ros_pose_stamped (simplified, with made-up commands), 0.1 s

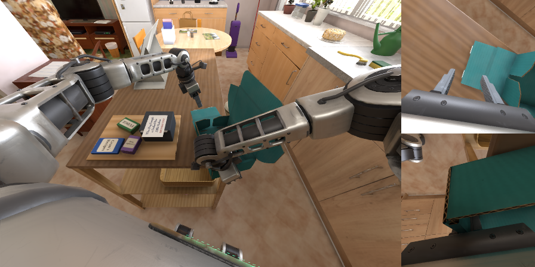R 343 -26 861, 30 -44 -84, 82 57 -1, 9. L 611 215 911, 20 -24 -95, -76 -65 0, 60. Base. Head 19 50. Camera 112 25 1306, 60 21 -77, 33 -95 0
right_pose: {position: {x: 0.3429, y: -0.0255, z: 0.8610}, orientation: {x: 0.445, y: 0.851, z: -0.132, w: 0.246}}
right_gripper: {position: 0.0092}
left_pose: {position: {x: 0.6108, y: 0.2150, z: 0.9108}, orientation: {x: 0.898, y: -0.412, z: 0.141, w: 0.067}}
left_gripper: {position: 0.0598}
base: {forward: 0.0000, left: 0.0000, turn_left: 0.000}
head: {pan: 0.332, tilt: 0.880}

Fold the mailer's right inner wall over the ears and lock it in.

right_pose: {position: {x: 0.3309, y: -0.0512, z: 0.8578}, orientation: {x: 0.398, y: 0.871, z: -0.126, w: 0.258}}
right_gripper: {position: 0.0043}
left_pose: {position: {x: 0.6242, y: 0.2302, z: 0.8761}, orientation: {x: 0.901, y: -0.404, z: 0.142, w: 0.066}}
base: {forward: -0.0001, left: 0.0001, turn_left: 0.000}
head: {pan: 0.333, tilt: 0.880}
